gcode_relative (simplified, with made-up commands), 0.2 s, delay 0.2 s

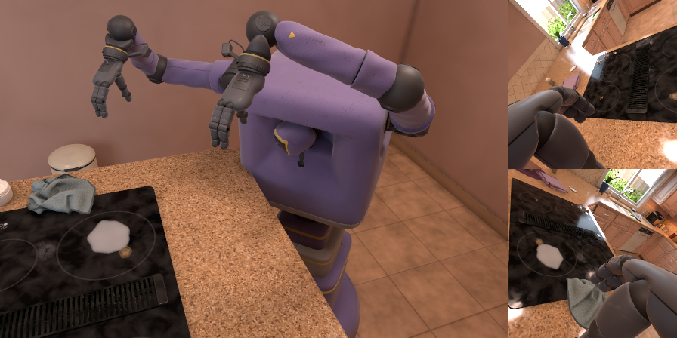R 384 -483 230, 1 8 -100, 100 -4 0, 83, tips 17 -11 104, 26 92 107, 7 92 107. L 501 -62 327, 0 0 -100, -100 0 0, 83, tips 17 11 104, 26 -92 107, 7 -92 107. Camera 1125 265 732, -74 -33 -58, -43 90 3

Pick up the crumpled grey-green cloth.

T1 G91 G1 X11.1 Y-2.5 Z-9.4 A1.5 B0.0 C-0.4 S82.6
